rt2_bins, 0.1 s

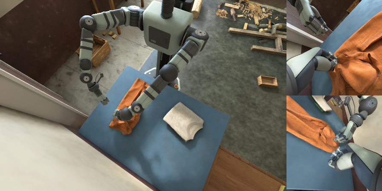R 596 -134 914, 2 5 -100, 37 93 5, 5, tips 13 33 102, 18 51 104, 3 51 104, -11 53 102. L 629 13 888, -3 15 -99, -19 97 15, 0, tips 16 -49 98, 19 -53 107, 4 -38 102, -10 -40 102. Base. Camera 714 271 1748, -30 -23 -93, -52 86 -5

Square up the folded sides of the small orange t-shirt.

0 128 128 127 128 127 132 233 128 133 126 128 126 127 128 127 127 128 128 128 128 125 124 130 128 128 255 128 128 128 128 128 128 128 128 128 128 128 128 128 128 128
